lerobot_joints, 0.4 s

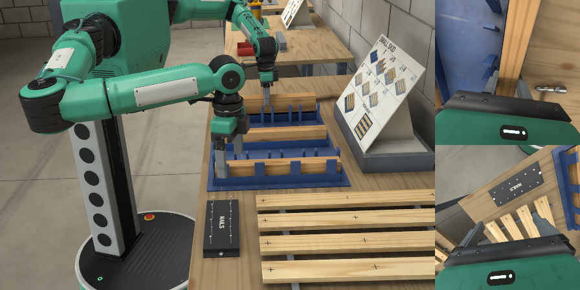R joints 78 69 -76 102 -94 94 -147, 556 -432 234, 0 0 -100, 0 100 0, 110. L joints 67 67 -89 122 71 -78 75, 451 319 89, 1 0 -100, -31 95 0, 38. Torso joints 647. Base. Camera 875 -1326 749, -33 83 -45, 94 33 -6
{"right_j1.pos": 78.5, "right_j2.pos": 68.6, "right_j3.pos": -76.1, "right_j4.pos": 102.0, "right_j5.pos": -93.5, "right_j6.pos": 94.1, "right_j7.pos": -147.2, "right_grip.pos": 100, "left_j1.pos": 67.3, "left_j2.pos": 67.1, "left_j3.pos": -88.7, "left_j4.pos": 121.9, "left_j5.pos": 71.4, "left_j6.pos": -77.8, "left_j7.pos": 74.7, "left_grip.pos": 34, "t1.pos": 647.4, "forward.pos": 0.0, "left.pos": 0.0, "turn_left.pos": 0.0}

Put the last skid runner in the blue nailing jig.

{"right_j1.pos": 78.5, "right_j2.pos": 68.6, "right_j3.pos": -76.1, "right_j4.pos": 102.1, "right_j5.pos": -93.5, "right_j6.pos": 94.1, "right_j7.pos": -147.2, "right_grip.pos": 100, "left_j1.pos": 64.3, "left_j2.pos": 65.9, "left_j3.pos": -89.8, "left_j4.pos": 119.7, "left_j5.pos": 68.3, "left_j6.pos": -74.8, "left_j7.pos": 74.7, "left_grip.pos": 0, "t1.pos": 647.5, "forward.pos": 0.0, "left.pos": -0.1, "turn_left.pos": 0.0}
